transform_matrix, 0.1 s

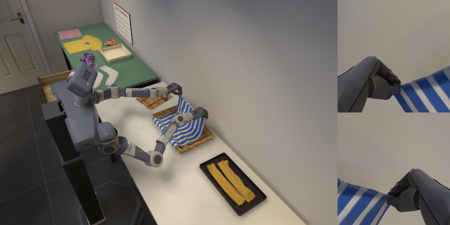R 779 -130 1030, 70 0 -72, 72 -1 70, 0, tips 15 38 125, 21 51 126, 4 49 125, -13 47 122, -28 49 109. L 779 174 1030, 69 0 -72, -72 0 -69, 0, tips 15 -37 126, 22 -49 125, 4 -49 126, -12 -47 122, -28 -49 110. Base. Camera -68 -1089 2159, 38 65 -66, 86 -50 0
right matrix: 0.001 0.718 0.696 0.779 1.000 -0.005 0.004 -0.130 0.006 0.696 -0.718 1.030; gripper: 0.000; thumb: 0.015 0.038 0.125; index: 0.021 0.051 0.126; middle: 0.004 0.049 0.125; ring: -0.013 0.047 0.122; little: -0.028 0.049 0.109
left matrix: -0.001 -0.721 0.693 0.779 -1.000 0.003 0.001 0.174 -0.003 -0.693 -0.721 1.030; gripper: 0.000; thumb: 0.015 -0.037 0.126; index: 0.022 -0.049 0.125; middle: 0.004 -0.049 0.126; ring: -0.012 -0.047 0.122; little: -0.028 -0.049 0.110
base: 0.000 0.000 0.000

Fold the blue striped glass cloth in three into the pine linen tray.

right matrix: 0.002 0.718 0.696 0.783 1.000 -0.005 0.003 -0.130 0.006 0.696 -0.718 1.018; thumb: 0.017 0.059 0.118; index: 0.020 0.038 0.121; middle: 0.005 0.044 0.122; ring: -0.013 0.048 0.122
left matrix: -0.001 -0.721 0.693 0.783 -1.000 0.003 0.002 0.174 -0.003 -0.693 -0.721 1.018; thumb: 0.016 -0.059 0.117; index: 0.020 -0.038 0.121; middle: 0.005 -0.042 0.123; ring: -0.013 -0.048 0.122; little: -0.028 -0.049 0.109
